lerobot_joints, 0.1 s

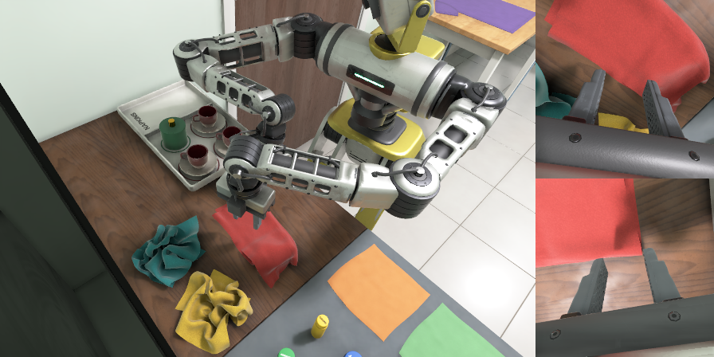R joints 80 40 -86 130 68 -95 99, 362 -121 62, 25 -5 -97, -19 -98 0, 40. L joints 88 0 -85 64 90 -95 -106, 478 -50 93, -7 -1 -100, -16 99 0, 42. Torso joints 319. Base. Camera 813 236 750, -53 -38 -76, -63 78 5
{"right_j1.pos": 80.2, "right_j2.pos": 39.9, "right_j3.pos": -86.4, "right_j4.pos": 129.9, "right_j5.pos": 67.7, "right_j6.pos": -95.3, "right_j7.pos": 99.4, "right_grip.pos": 36, "left_j1.pos": 88.2, "left_j2.pos": 0.0, "left_j3.pos": -85.3, "left_j4.pos": 64.2, "left_j5.pos": 90.1, "left_j6.pos": -94.6, "left_j7.pos": -106.4, "left_grip.pos": 38, "t1.pos": 318.6, "forward.pos": 0.0, "left.pos": 0.0, "turn_left.pos": 0.0}

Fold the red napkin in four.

{"right_j1.pos": 79.3, "right_j2.pos": 39.8, "right_j3.pos": -87.1, "right_j4.pos": 128.7, "right_j5.pos": 66.3, "right_j6.pos": -94.5, "right_j7.pos": 99.1, "right_grip.pos": 36, "left_j1.pos": 86.9, "left_j2.pos": -7.3, "left_j3.pos": -86.1, "left_j4.pos": 57.5, "left_j5.pos": 88.2, "left_j6.pos": -93.3, "left_j7.pos": -114.4, "left_grip.pos": 38, "t1.pos": 318.6, "forward.pos": -0.2, "left.pos": 0.0, "turn_left.pos": 0.0}
